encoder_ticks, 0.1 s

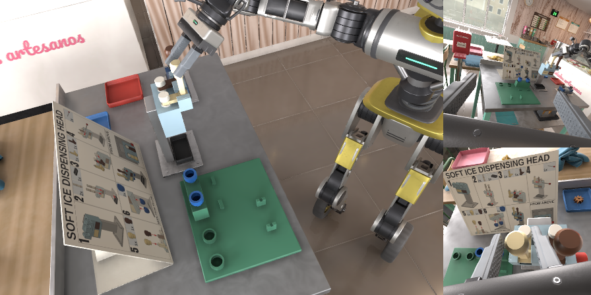R joints 111 69 -75 101 -115 89 46, 519 -414 343, 73 -27 -63, -35 -94 0, 40. L joints 32 54 40 112 -63 88 -8, 348 337 395, 59 -80 -7, -80 -60 8, 110. Torso joints 392. Camera 895 131 833, -41 -48 -78, -66 75 -11
3314,2829,1193,3199,736,3062,2577,40,2408,2661,2508,3319,1331,3054,1954,110,392

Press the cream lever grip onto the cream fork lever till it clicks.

3315,2828,1193,3197,736,3063,2576,40,2408,2661,2507,3319,1331,3054,1954,110,392
